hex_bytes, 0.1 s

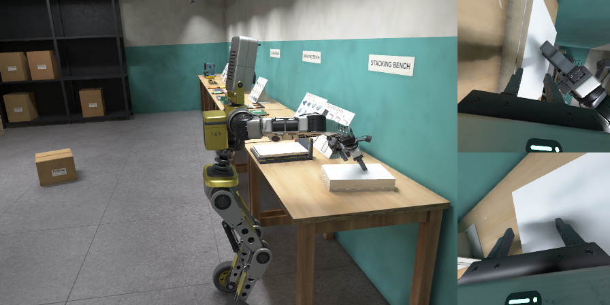R 643 606 1676, 54 80 25, -5 33 -94, 85. L 587 594 1750, 27 50 -82, -4 -85 -52, 43. Base. Camera 700, -1 30 95, 100 4 0

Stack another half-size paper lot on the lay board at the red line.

8028048007FF7F38014668038038AC8017F97F9B05800800800
